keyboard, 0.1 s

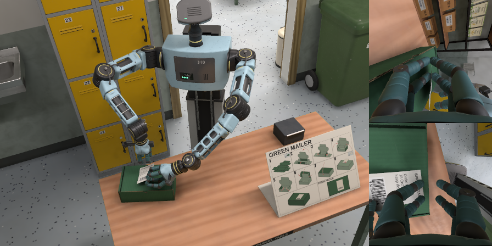R -287 1290 1248, 1 99 16, 2 -16 99, 22, tips 19 -19 131, 19 19 131, -19 18 131, -19 -19 131. L -265 1299 1114, -90 43 -6, -44 -89 16, 0, tips 19 5 130, 19 -7 130, -19 -5 131, -19 8 130. Base. Camera 2223, -5 65 75, 100 8 0

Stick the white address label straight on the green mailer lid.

R> f1 s1 L> f1
